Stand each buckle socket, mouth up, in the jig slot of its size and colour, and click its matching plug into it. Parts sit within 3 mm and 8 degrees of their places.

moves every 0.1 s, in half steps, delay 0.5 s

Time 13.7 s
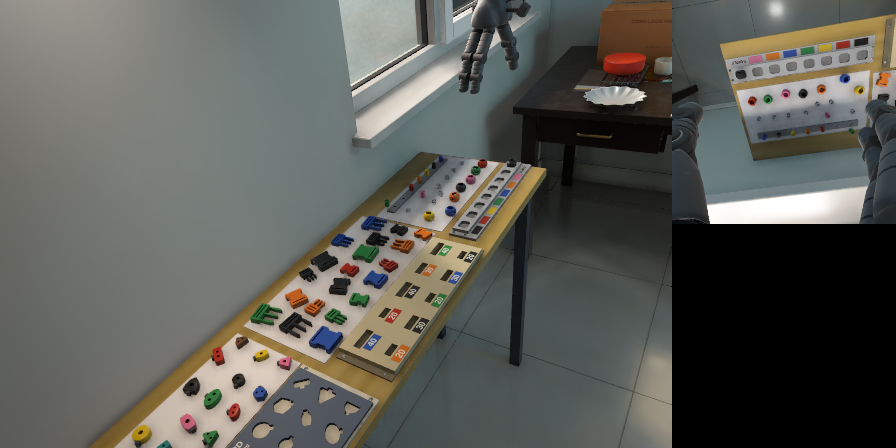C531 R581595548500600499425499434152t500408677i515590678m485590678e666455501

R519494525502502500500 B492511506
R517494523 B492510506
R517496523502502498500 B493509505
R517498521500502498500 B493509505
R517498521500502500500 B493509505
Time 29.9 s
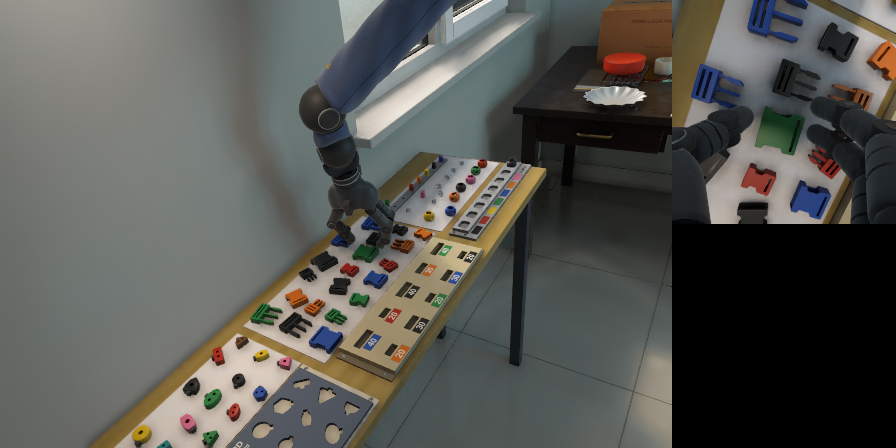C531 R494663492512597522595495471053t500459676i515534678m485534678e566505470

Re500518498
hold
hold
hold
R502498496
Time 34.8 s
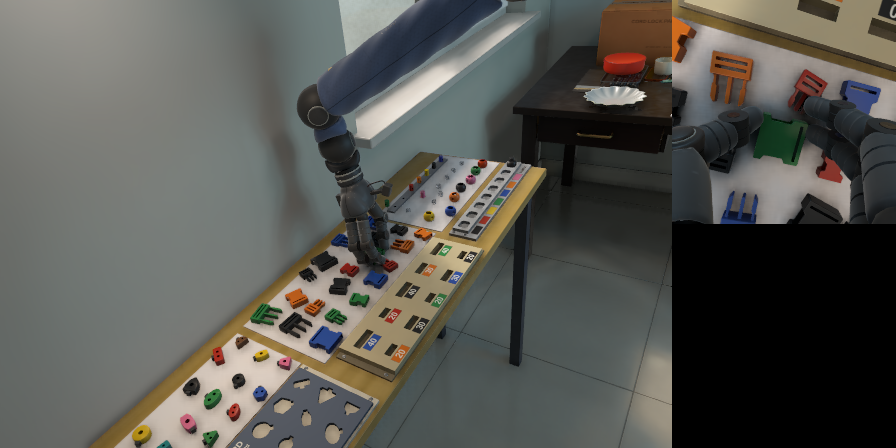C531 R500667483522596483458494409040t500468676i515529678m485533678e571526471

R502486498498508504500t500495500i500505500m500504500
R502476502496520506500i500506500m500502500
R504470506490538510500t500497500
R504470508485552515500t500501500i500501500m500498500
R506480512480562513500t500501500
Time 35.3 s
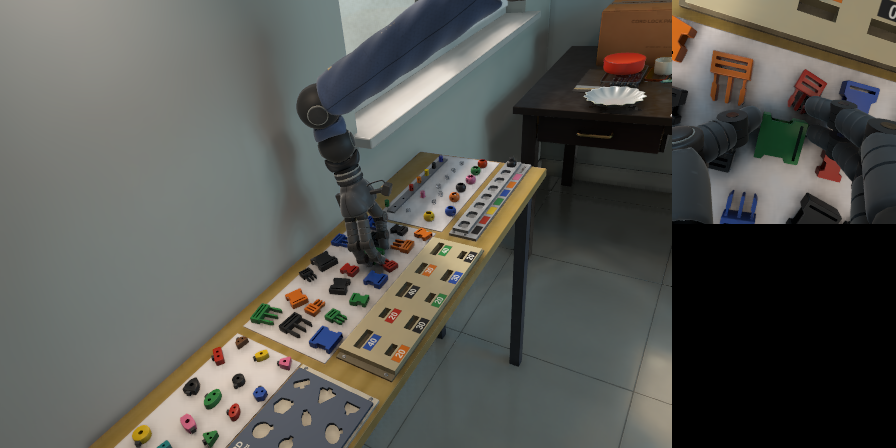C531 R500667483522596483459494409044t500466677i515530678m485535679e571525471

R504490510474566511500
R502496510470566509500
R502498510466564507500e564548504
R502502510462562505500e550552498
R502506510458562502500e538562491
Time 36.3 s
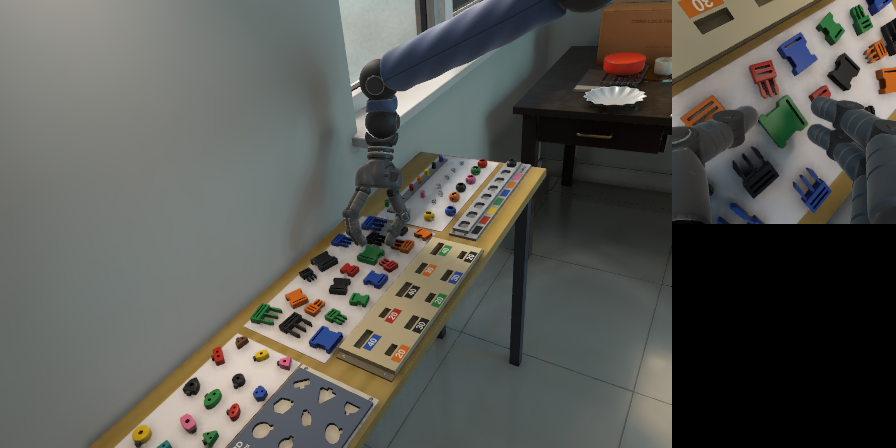C531 R499660487478583449407466485050t500463677i515535678m485536679e604536480

R500506500476518497500
R502500496488508498500
hold
R504496494
R502498494500500500500
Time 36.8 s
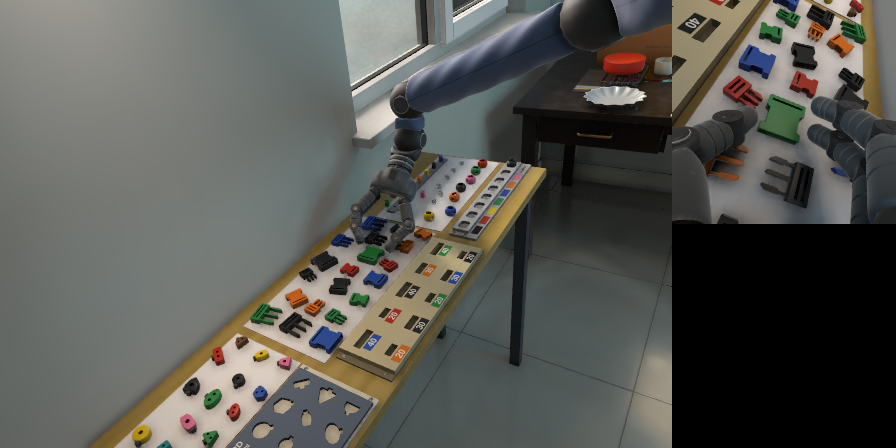C531 R499664489455559433411478540050t500463677i515535678m485536679e607552476

R502498494
hold
R502506490500500498500
R502516488
R502514490
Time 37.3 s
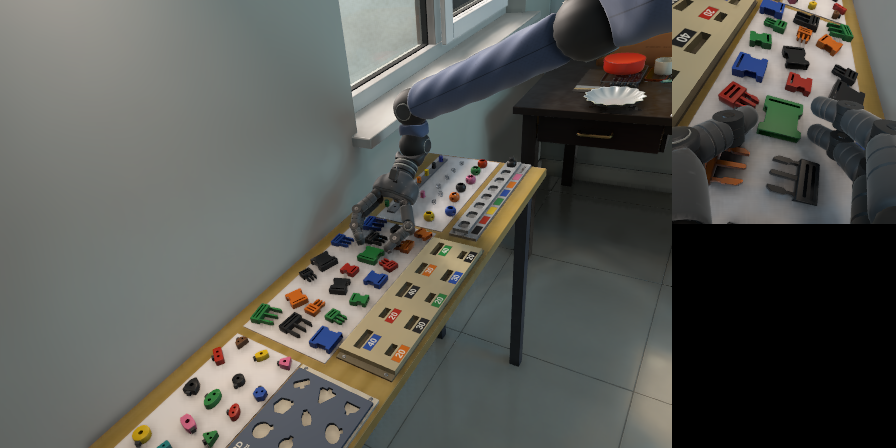C531 R499664490452554431414482547050t500463677i515535678m485536679e603556473

R502506492
R502500494
hold
hold
Rt500505500i500496500m500494499
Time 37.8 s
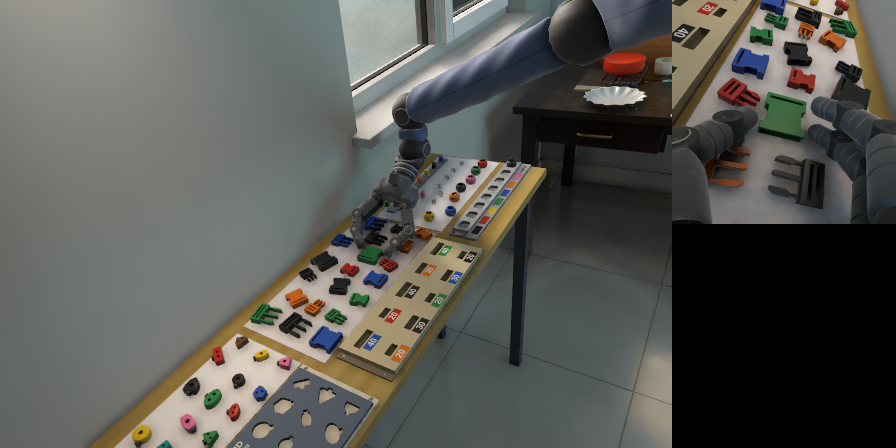C531 R499667489452554431413483547050t500463677i515535678m485536679e601556472

hold
Ri500496500m500494500
Rt500499500i500496500m500499500
Ri500496500m500501500
Rt500502499i500500501m500498499
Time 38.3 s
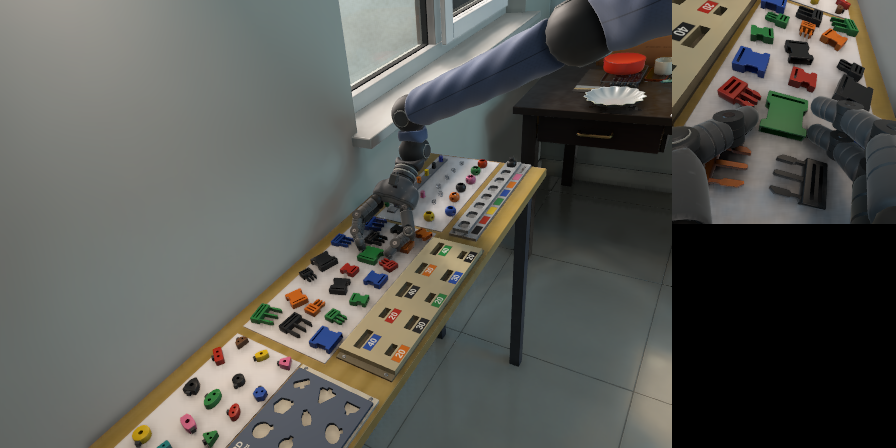C531 R499667489452554431413484547050t500463676i515535678m485536678e599557472

R504498494t500504499i500500499m500496499
Ri500500499
Rt500503500
hold
hold
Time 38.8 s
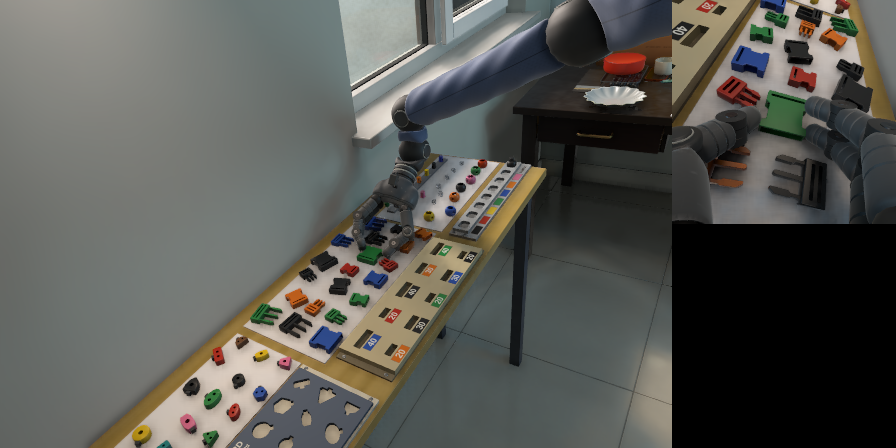C531 R499667489452554431413483547043t500466676i515529678m485533678e600557472

R504488494
R504476492502498500500
R512460490512496506500
R520448487524492511500
R534446489537486517500e623490521
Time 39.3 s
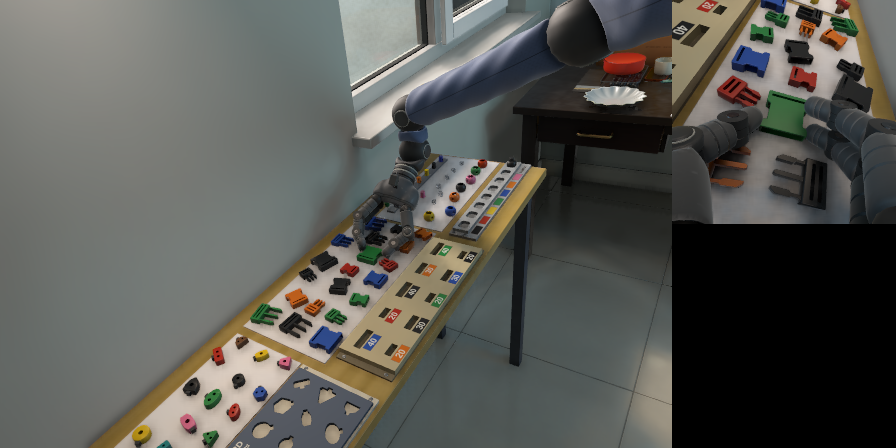C531 R499668489452554431413483547041t500467676i515529677m485533678e600557472

R535450485545482520500e622498509
R542460486555478522500e620494507
R544472486563472522500
R547484484565470520500
R549490482565468518500
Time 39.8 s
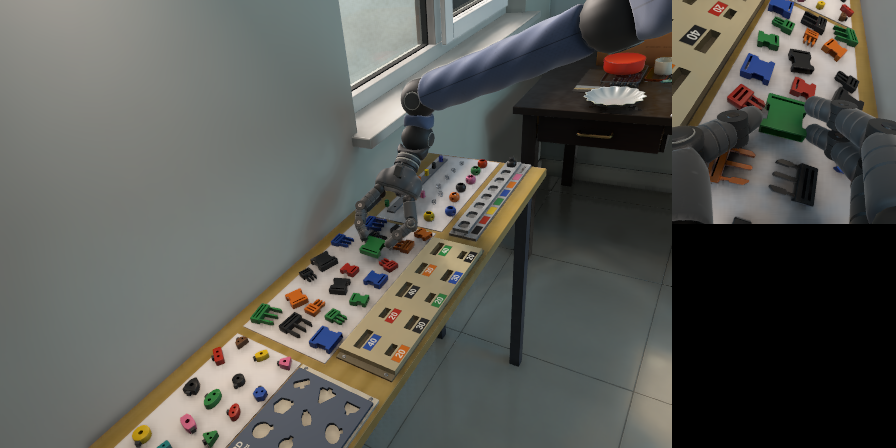C531 R501661488452559435413476542041t500467676i515529677m485533678e616555476

R547494482565466514500
R547496480564464510500
R547500480566462505500
R547500482566462503500
R547504480564462500500
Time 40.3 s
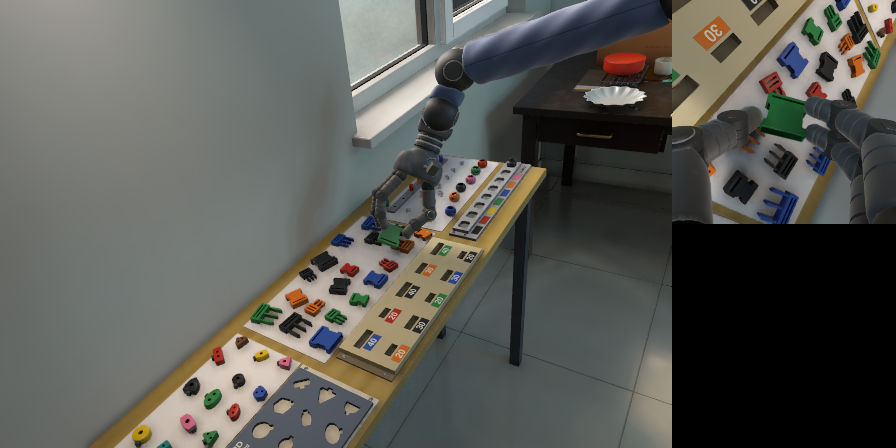C531 R513653485451579463416446494041t500467676i515529677m485533678e650549479

R547508480564462496500
R545508482564464492500
R541508482560466490500
R534506487546474490500
R522504491532484491500
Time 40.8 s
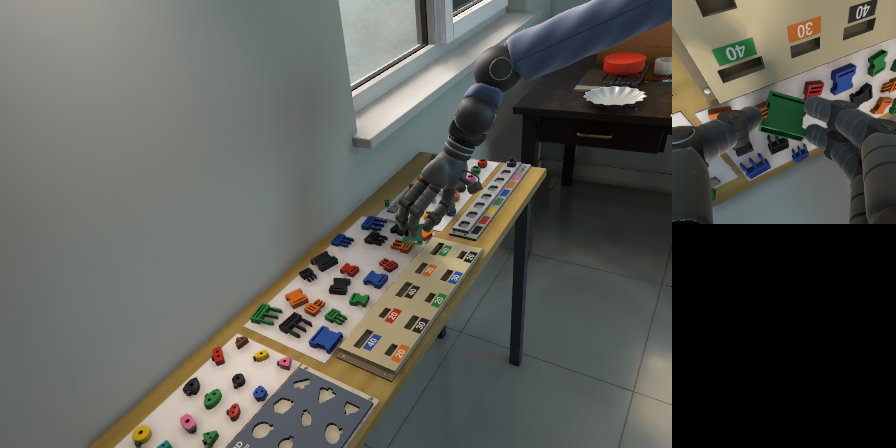C531 R526653482452588498433462436041t500467676i515529677m485533678e668539479

R512502494518492495500
hold
hold
R500496498500500500500
hold
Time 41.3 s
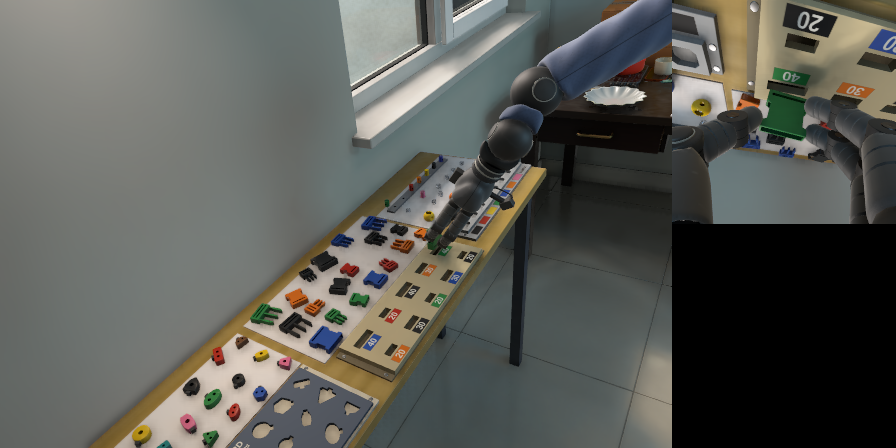C531 R537655479454584529456506411041t500467676i515529677m485533678e677537477

hold
R498500496
R496504494
R496506494e490502502
R498504496
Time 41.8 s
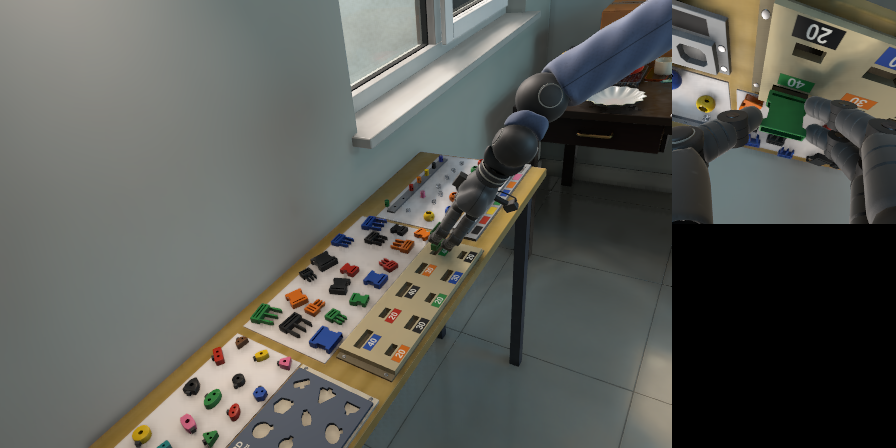C531 R538656479455583532458512410041t500467676i515529677m485533678e677538477

R500504498
R502506498
R502508498
R502508498
R500508498
R500506496t500504499
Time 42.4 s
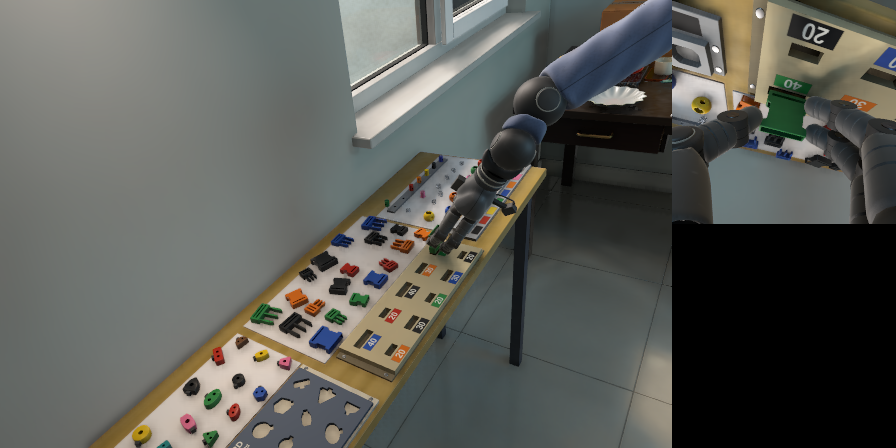C531 R537658478455583532458511410041t500467676i515529677m485533678e676538477

hold
Ri500499501m500498500
Rm500498500
Rt500502500i500499500m500497500
R500494498
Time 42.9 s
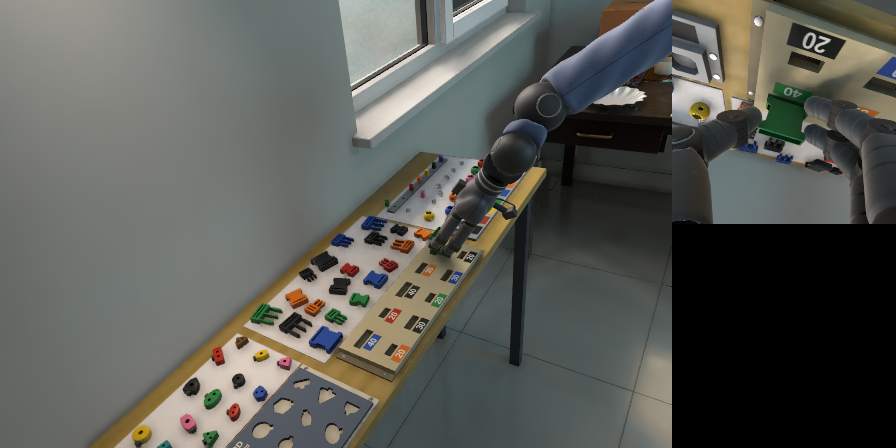C531 R537660479455583532458511410041t500467677i515529677m485531678e675540477

R500492498
R498490502498498490500i500499500
R494488506493496478500t500501500
R494488504493498478500
Rt500502500m500498500
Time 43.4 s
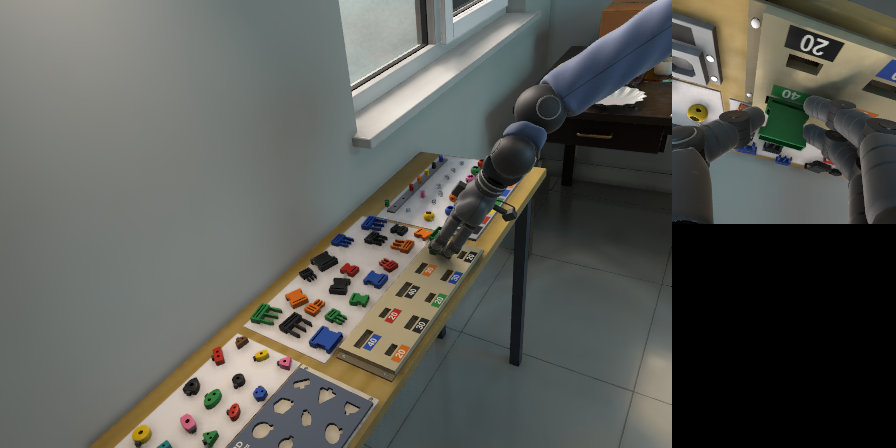C531 R537661478455583532458511410037t500470676i515528678m485529678e675540477

R500496500500500496500
R502496498i500499500
Rm500497499
R500498496500500504500
R500502494498500512500
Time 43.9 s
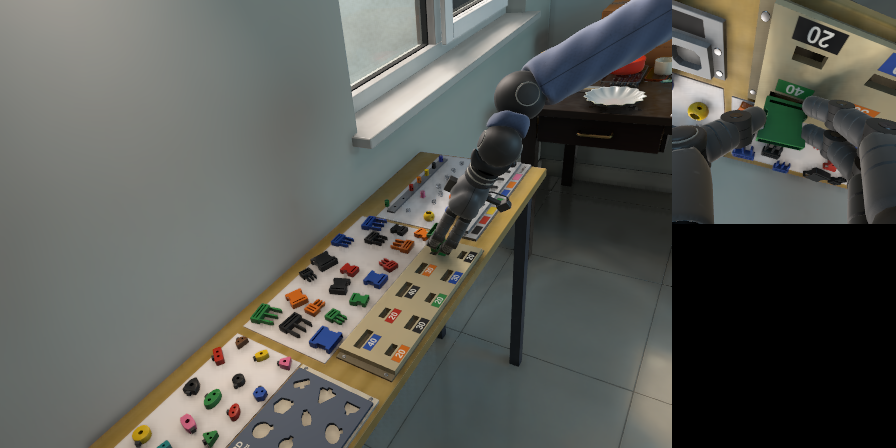C531 R537660479463589528461513409034t500471676i515527677m485528678e669540478

R502502494499500514500
R502500498498500512500
R500498498500500508500
hold
R500496496500498502500
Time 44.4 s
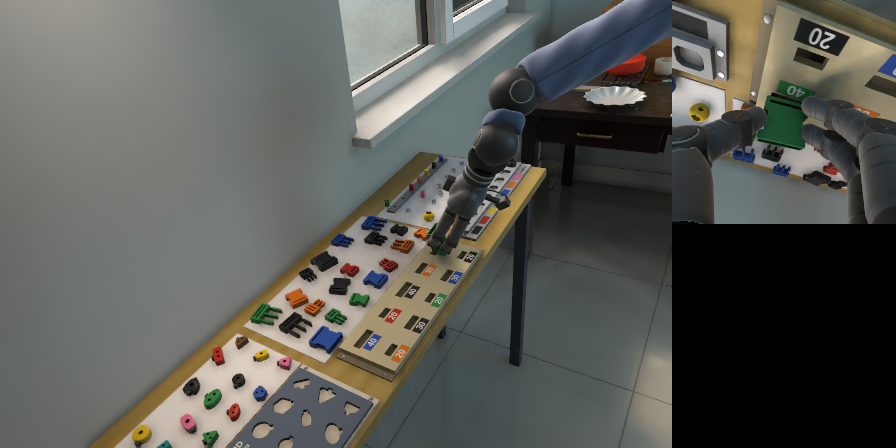C531 R537659480464589528461513409033t500471676i515526677m485528678e669540479

R502496498500498502500
R502496498
hold
R500498498
R500500498
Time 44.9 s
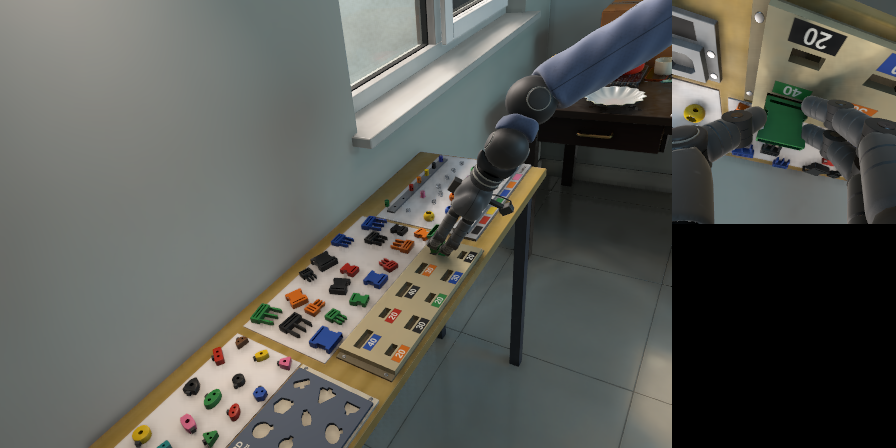C531 R537660479457586527460509409033t500471676i515526677m485528678e674539477

R500502498
R500506498
R500504498
hold
Rm500498500
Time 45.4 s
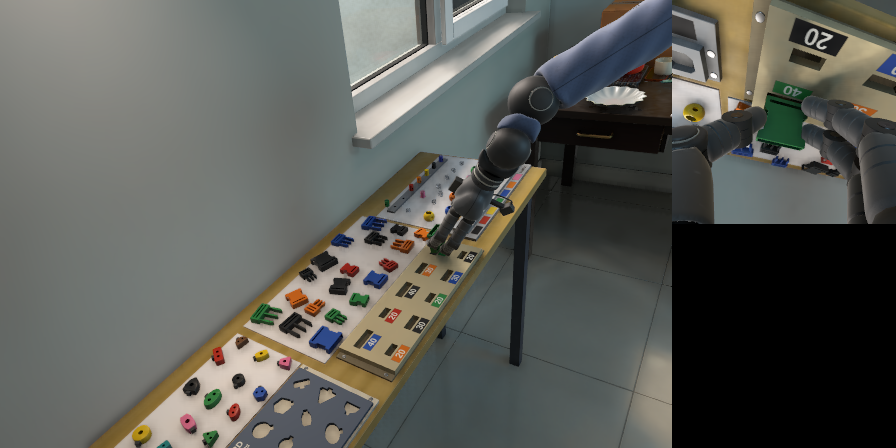C531 R537660479456586527461508408033t500471676i515526677m485528678e675539477

hold
hold
R500498498t500502500
R498498498
Ri500499500
R500500498t500502499
